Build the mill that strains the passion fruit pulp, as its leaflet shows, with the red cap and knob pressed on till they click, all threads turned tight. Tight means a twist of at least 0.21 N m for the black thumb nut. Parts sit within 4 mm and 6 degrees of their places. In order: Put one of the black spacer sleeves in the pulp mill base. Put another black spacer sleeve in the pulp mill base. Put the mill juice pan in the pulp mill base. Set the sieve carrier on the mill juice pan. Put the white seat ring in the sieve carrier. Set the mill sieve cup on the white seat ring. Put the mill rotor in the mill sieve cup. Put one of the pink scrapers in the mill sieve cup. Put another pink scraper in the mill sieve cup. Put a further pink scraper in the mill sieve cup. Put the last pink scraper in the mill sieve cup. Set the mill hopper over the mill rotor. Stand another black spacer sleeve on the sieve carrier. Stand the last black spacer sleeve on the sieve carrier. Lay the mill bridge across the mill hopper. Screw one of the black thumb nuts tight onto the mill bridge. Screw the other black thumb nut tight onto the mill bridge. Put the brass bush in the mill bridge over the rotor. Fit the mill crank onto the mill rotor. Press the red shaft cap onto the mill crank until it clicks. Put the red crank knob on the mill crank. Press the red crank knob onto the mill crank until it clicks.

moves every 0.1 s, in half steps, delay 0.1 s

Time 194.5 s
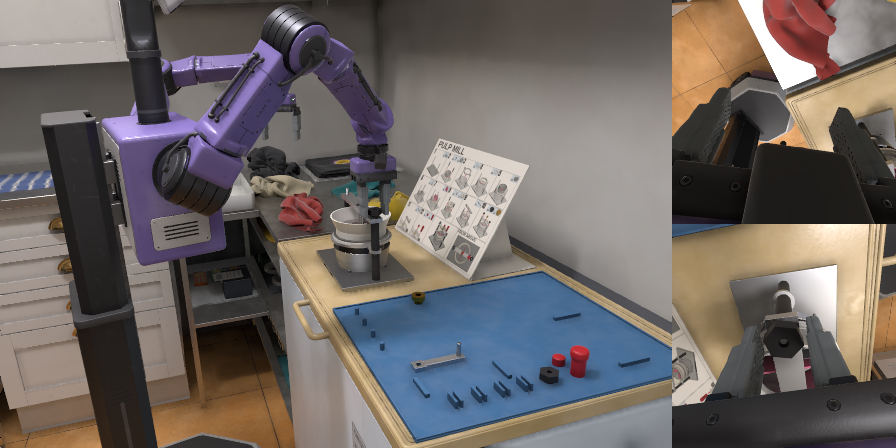C519 R517602558500600500408500460041e483505495 L455576672500600500595500469094e372526660

R500500500502362499500
R500500500502362499500e523520475
R500500500500362500500
R500500500500362500500
R500500500500362500500
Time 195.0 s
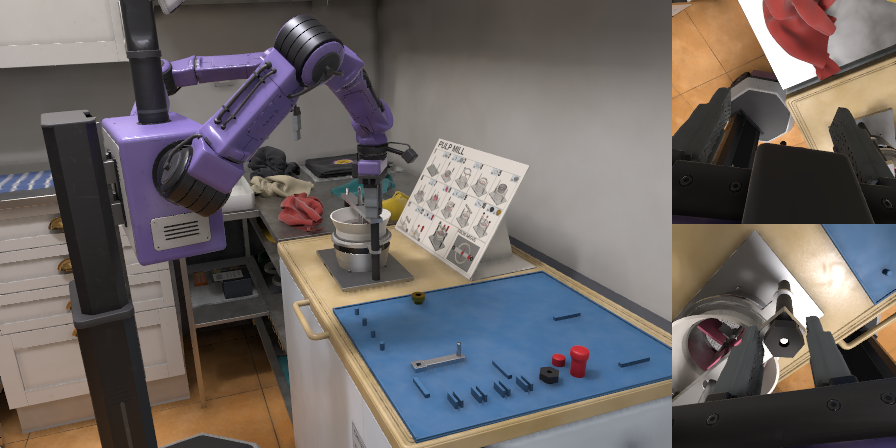C519 R517602558500600500484500401041e488509489 L455576672500600500595500469094e372526660

R500500500500362500500
R500500500502362499500e516516484
R500500500500362500500
R500500500500362500500
R499500498500362500500
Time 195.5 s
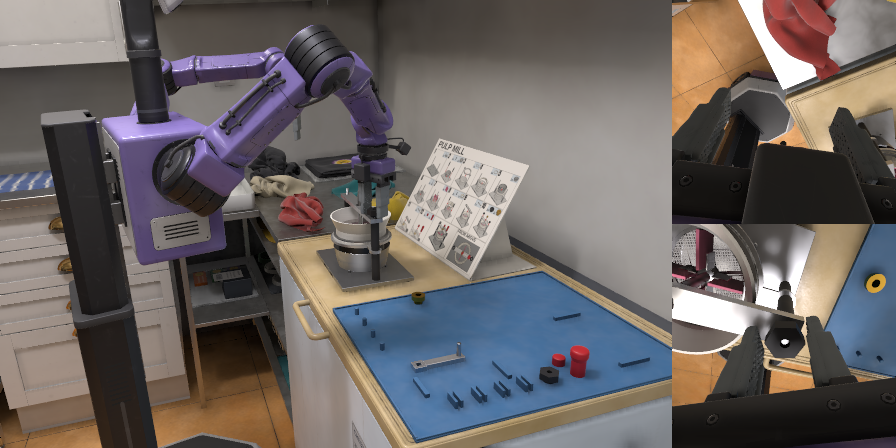C519 R517602558500600500574500433041e492513485 L455576672500600500595500469094e372526660

R500500500501362502500
R499500498501362502500e509514490
R500500500501362502500
R500500500500362500500
R500498500500362500500
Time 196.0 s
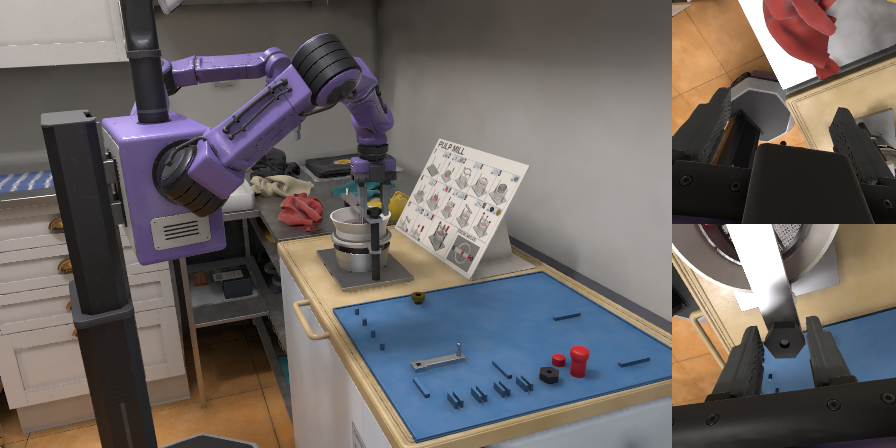C519 R517602558499600500596501527041e495517483 L455576672500600500595500469094e372526660

R500500500500362500500
R499500498501362502500e506508494
R500500500501362502500
R500500500500370500500
R500500500500406500500
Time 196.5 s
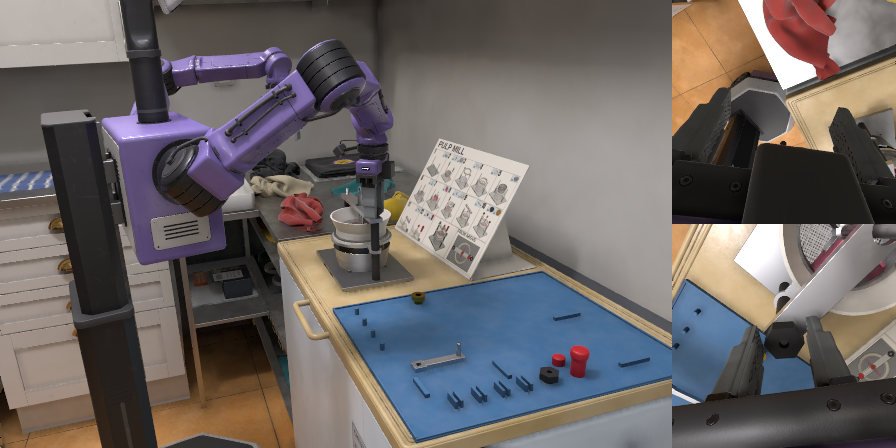C519 R517602558499600499530501595041e497519482 L455576672500600500595500469094e372526660

hold
hold
R500500500500496500500
hold
hold
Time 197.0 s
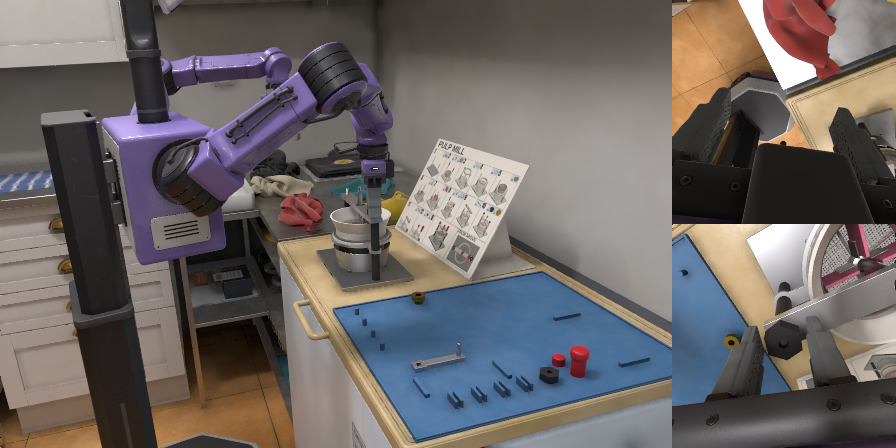C519 R517602558500600499498501600041e497520482 L455576672500600500595500469094e372526660

R500500500500504500460
R500500500500514500500
R500500500500552500500
R500500500500592500500
R500500500500622500500e493490504
R500500500500634500500
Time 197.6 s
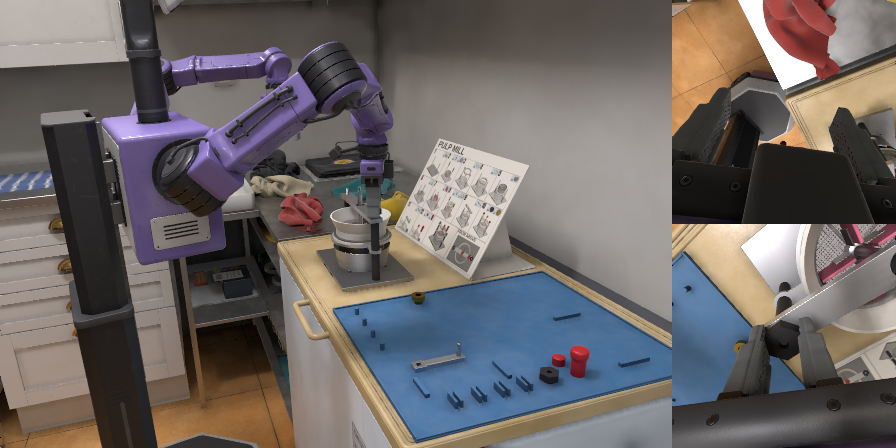C519 R517602558499600499531501595029e497519482 L455576672500600500595500469094e372526660

R500500500500638500500
R500500500500638500500
R500500500499638498500e490486508
R500500500500638500500
R500500500498638501500
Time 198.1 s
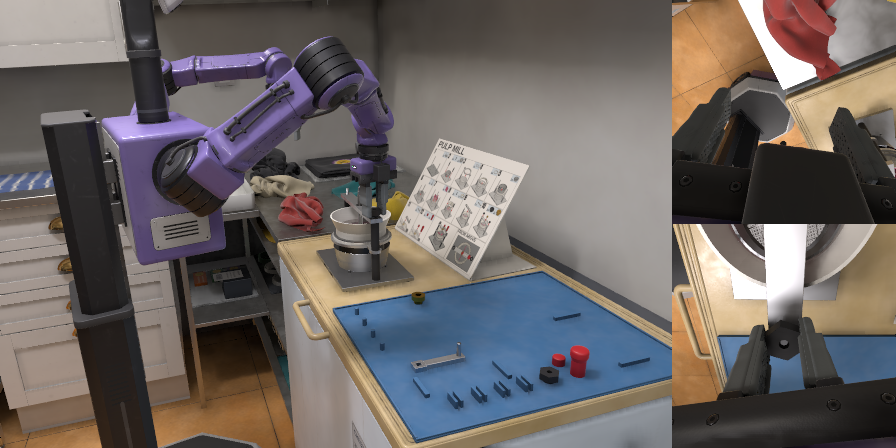C519 R517602558499600500593501536029e496518483 L455576672500600500595500469094e372526660

R500500500498638501500e487482511
R497500499498638501500
R497500499498638501500
R497500499498638501500
R497500499498638501500e482480517
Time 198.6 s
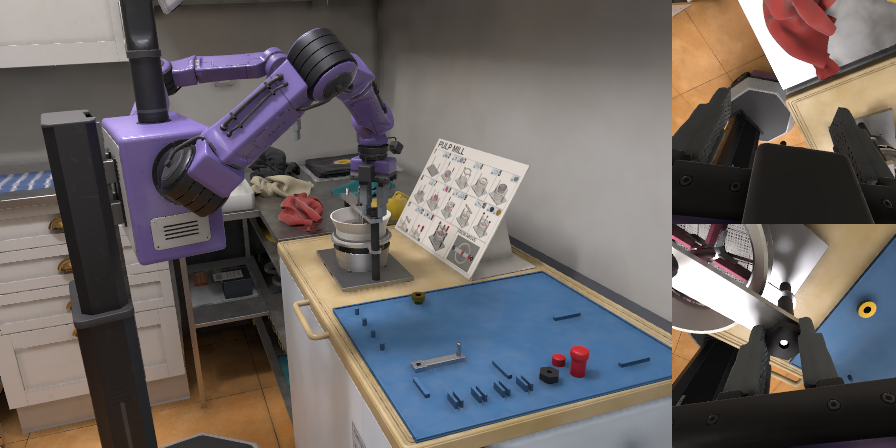C519 R517602558500600501581501441029e493514485 L455576672500600500595500469094e372526660

R497500499498638501500
R498500501498640501500
R498500501498640501500
R498500501498638501500e479478524
R498500501498638501500
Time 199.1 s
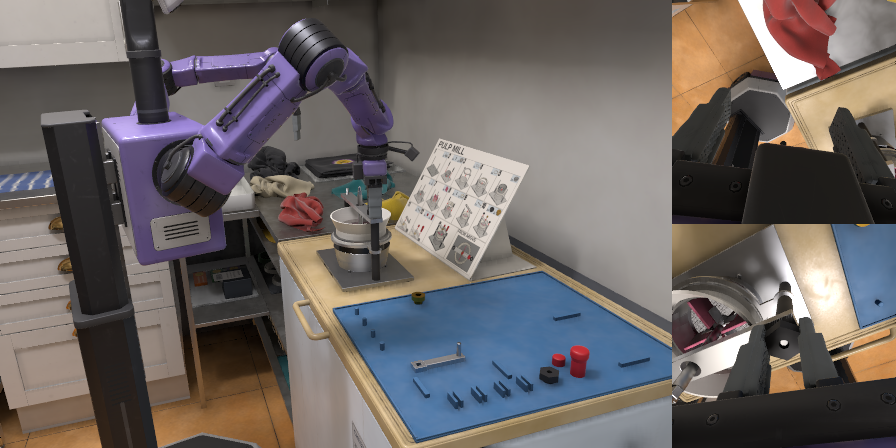C519 R517602558500600501493501400029e490510488 L455576672500600500595500469094e372526660

R498500501499638503500
R498500501499638503500e474478528
R498500501499638503500
R498500501499638503500
R498500501498638501500
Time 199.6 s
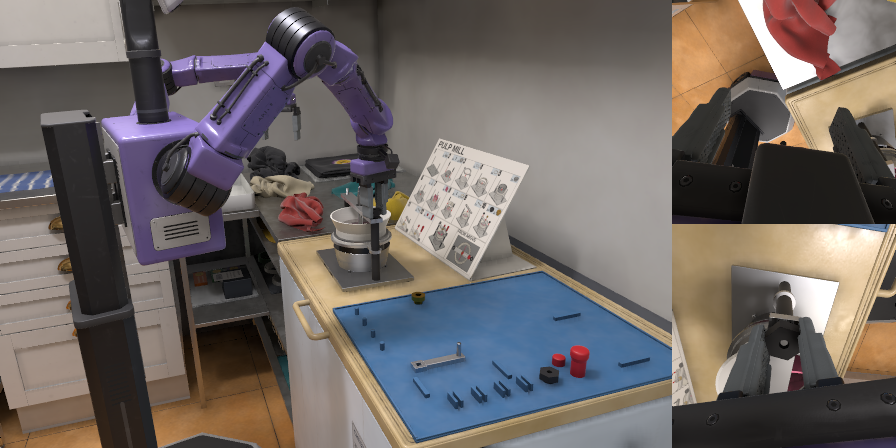C519 R517602558501600500408501460029e483505494 L455576672500600500595500469094e372526660

R499500503498638501500
R499500503498632501500e465482540
R499500503500594500500
hold
R499500503500518500500
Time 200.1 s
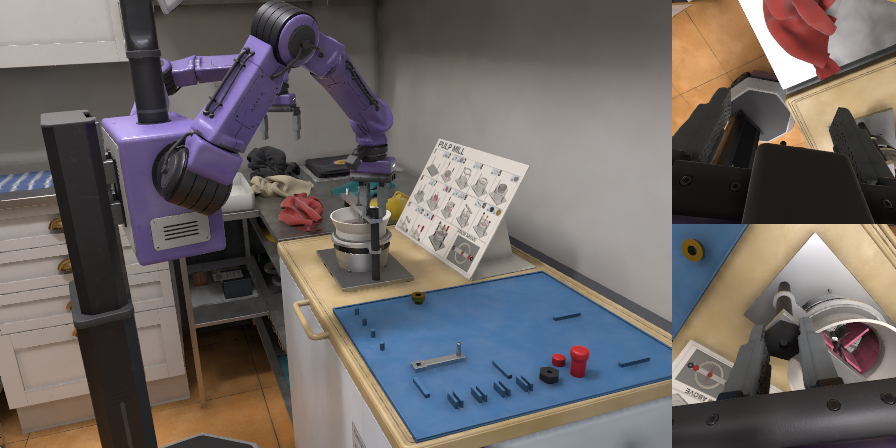C519 R517603558500600500409501542029e478502500 L455576672500600500595500469094e372526660

hold
hold
hold
R501500502501494502512
R501500502501484502500
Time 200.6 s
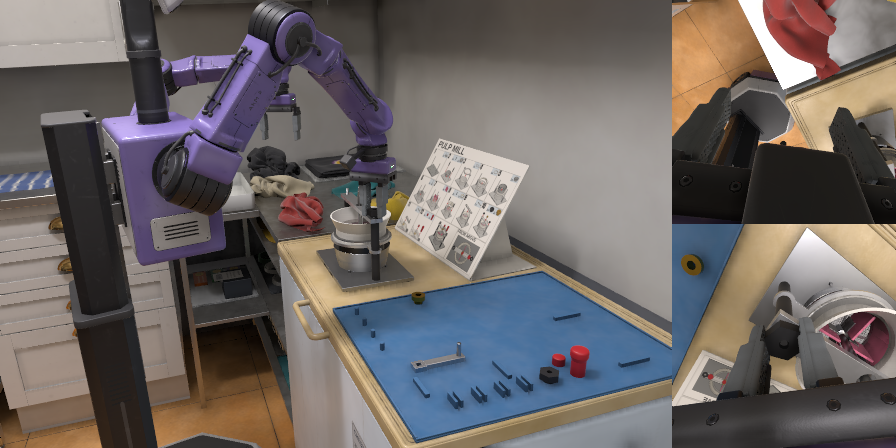C519 R517603558500600500413500549029e477501500 L455576672500600500595500469094e372526660

R501500502500446500500
R500500500500408500500
R499500498500378500500
R499500498500366500500e531518468
R500500500500362500500
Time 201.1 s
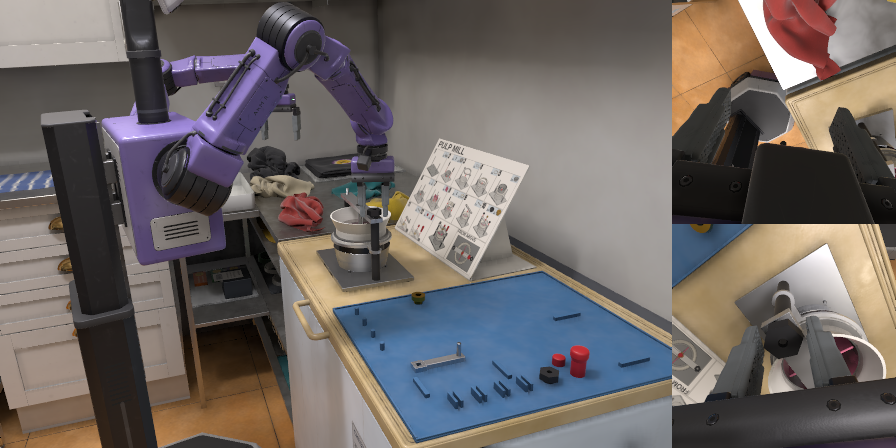C519 R517602558500600500400500499041e481503497 L455576672500600500595500469094e372526660

R500500500500362500500
R500500500500362500500
R500500500500362500500e523522475
R500500500500362500500
R500500500500362500500
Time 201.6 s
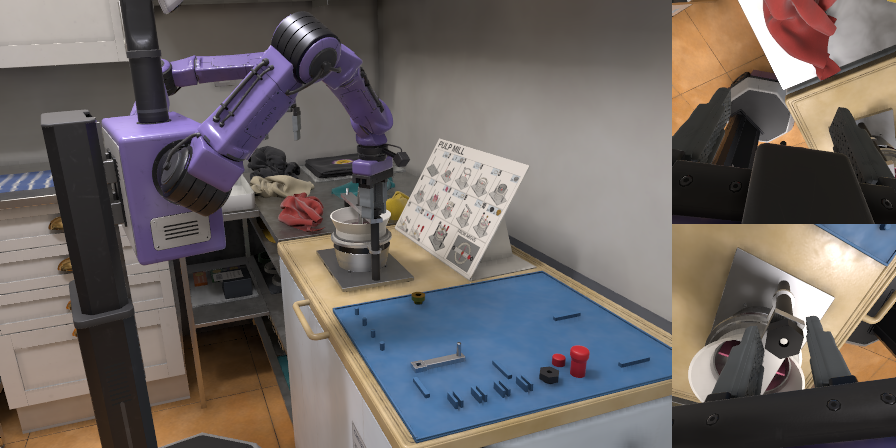C519 R517603558500600500447500415041e487508490 L455576672500600500595500469094e372526660

R500498500502362499500
R500500500501362502500e519518481
R500500500500362500500
R500500500500362500500
R500500500502362499500
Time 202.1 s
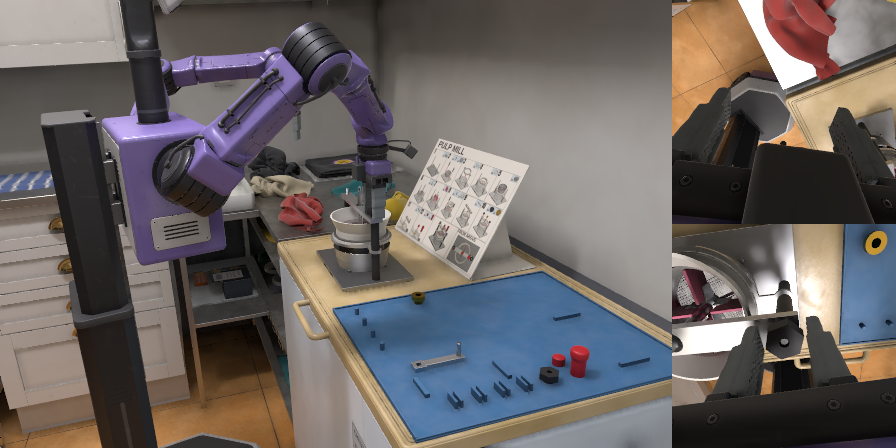C519 R517603558500600500543500410041e491512486 L455576672500600500595500469094e372526660

R500500500501364502500
R500500500500362500500e511514490
R500500500500362500500
R500500500500362500500
R500500500500362500500
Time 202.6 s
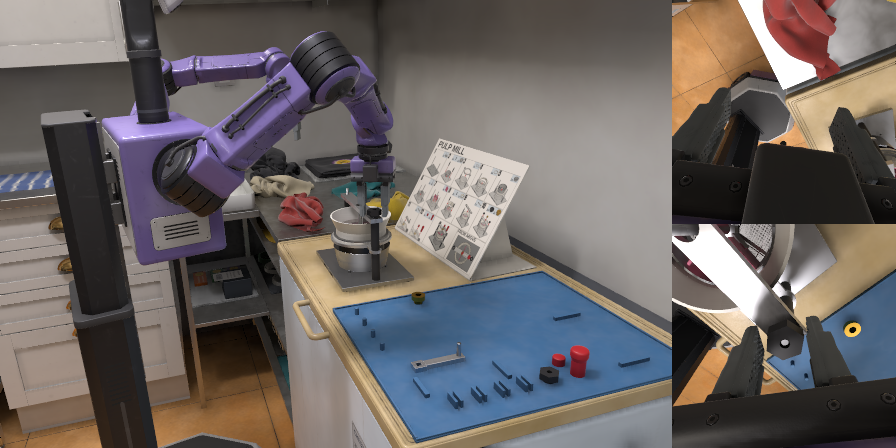C519 R517602558500600500599500487041e494516484 L455576672500600500595500469094e372526660

R499500498501362502500
R500500500501362502500e506510494
R499500498501362502500
R500498500500362500500
R500498500500362500500
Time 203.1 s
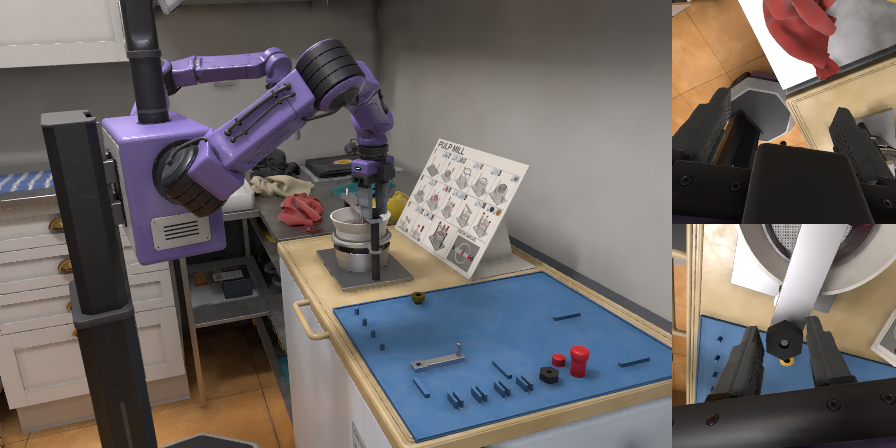C519 R517602558499600500564501576041e496519482 L455576672500600500595500469094e372526660

R500500500500370500500
R500500500500406500500
R500500500
R500500500500482500500
hold
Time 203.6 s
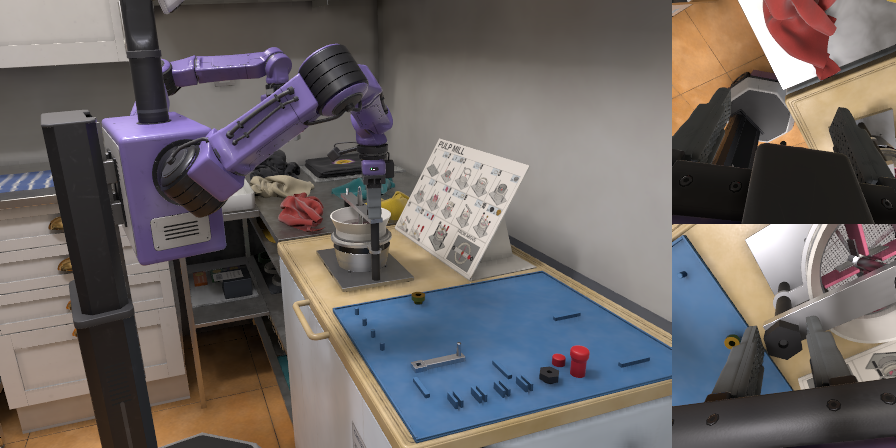C519 R517602558500600499499501600041e498521481 L455576672500600500595500469094e372526660

hold
hold
R500500500500504500460
R500500500500514500500
R500500500500552500500e495492504
R500500500500592500500
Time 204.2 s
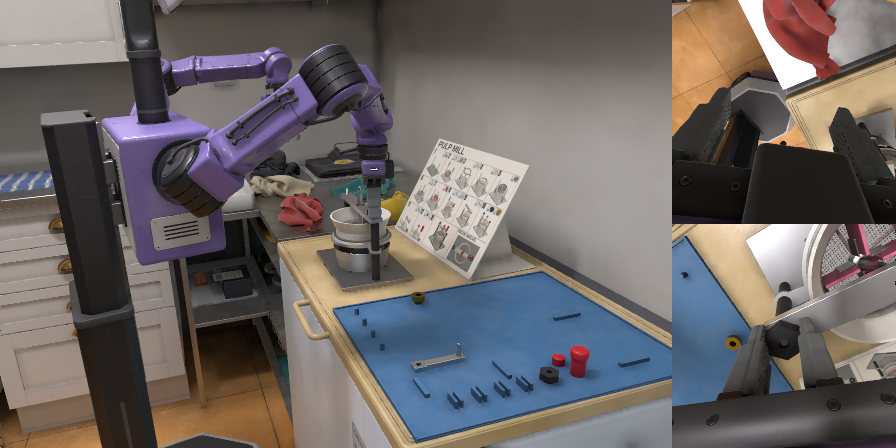C519 R517602558500600499503501600029e498521481 L455576672500600500595500469094e372526660

R500500500500622500500
R500500500500634500500
R500500500500638500500
R500500500500638500500e490486508
R500500500500638500500
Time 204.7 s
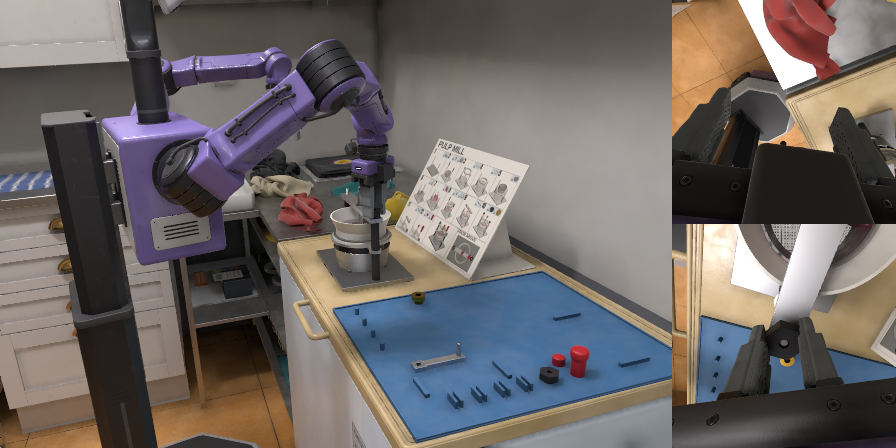C519 R517602558499600500584501553029e496519482 L455576672500600500595500469094e372526660

R500500500500638500500
R500500500498638501500
R500500500498638501500
R497500499498638501500
R497500499498638501500e486480513
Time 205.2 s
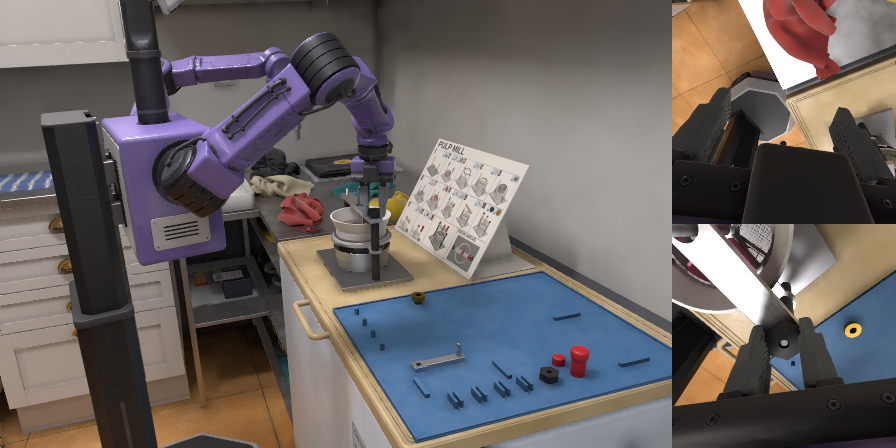C519 R517603558499600501594501467029e495516484 L455576672500600500595500469094e372526660

R497500499498638501500
R497500499498638501500
R497500499498638501500
R498500501498638501500e481480519
R498500501498638501500
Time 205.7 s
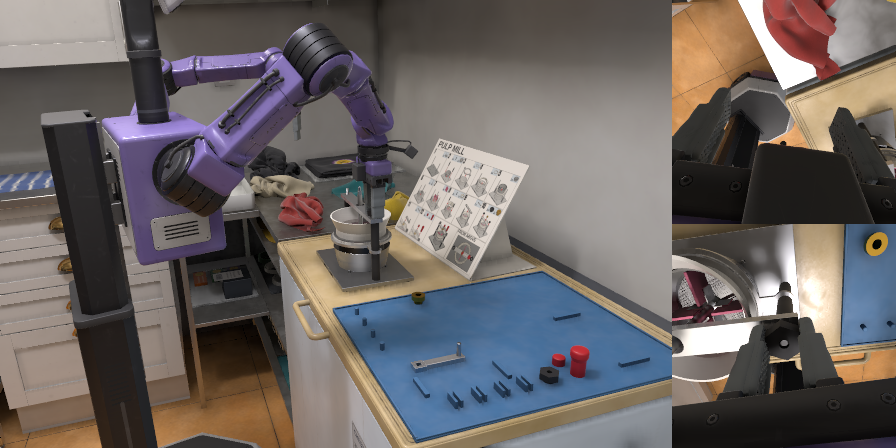C519 R517603558500600501524501403029e492513486 L455576672500600500595500469094e372526660

R498500501498640501500
R498500501498640501500
R498500501499638503500e475476526
R498500501499638503500
R498500501501638502500
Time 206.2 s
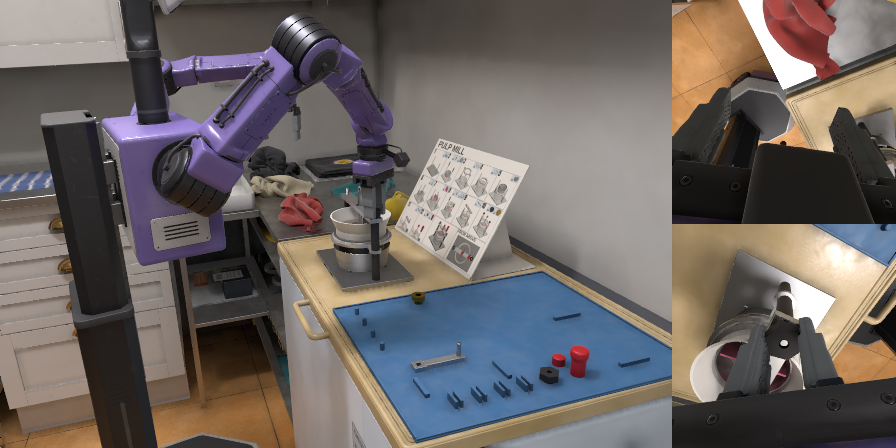C519 R517603558501600500431501428029e487508490 L455576672500600500595500469094e372526660

R498500501500638500500
R498500501500638500500
R499500503500638500500
R499500503500632500500e467480539
R499500503500594500500
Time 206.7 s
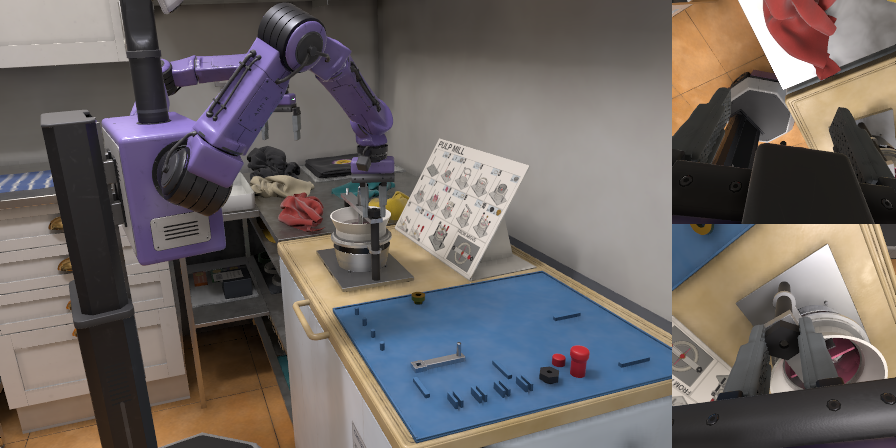C519 R517603558501600500402501519029e481504496 L455576672500600500595500469094e372526660

hold
hold
R501500502500504500500
hold
hold
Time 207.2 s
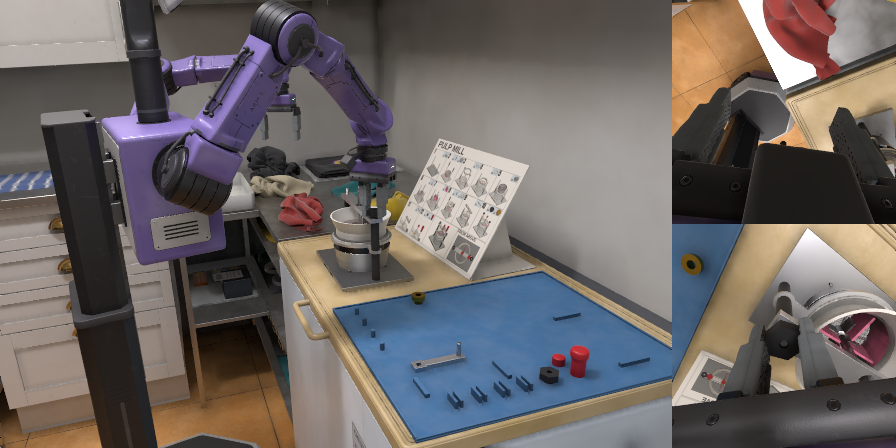C519 R517603558500600500413500549029e478502500 L455576672500600500595500469094e372526660

R501500502500494500512
R501500502500484500500
R501500502500448500500
R500500500500408500500
R499500498501378502500
